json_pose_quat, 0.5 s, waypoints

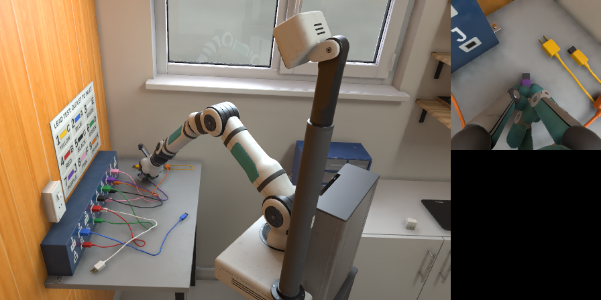R 832 -98 18, 63 0 -78, -62 -60 -51, 15, tips 0 24 108, -23 9 81, 12 7 146, 4 -8 128, -11 -8 145. Base. Camera -285 824 944, 51 -71 -48, -80 -60 5
{"arm": {"position": [0.832, -0.098, 0.018], "rotation": [0.151, -0.843, 0.422, -0.298], "gripper": 0.015, "thumb": [0.000, 0.024, 0.108], "index": [-0.023, 0.009, 0.081], "middle": [0.012, 0.007, 0.146], "ring": [0.004, -0.008, 0.128], "little": [-0.011, -0.008, 0.145]}, "base": [0.000, 0.000, 0.000]}

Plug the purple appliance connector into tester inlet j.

{"arm": {"position": [0.831, -0.089, 0.043], "rotation": [0.166, -0.857, 0.394, -0.288], "gripper": 0.016, "thumb": [0.000, 0.028, 0.100], "index": [-0.020, 0.007, 0.094], "middle": [-0.004, -0.005, 0.133], "ring": [0.009, -0.012, 0.122], "little": [0.007, 0.002, 0.133]}}
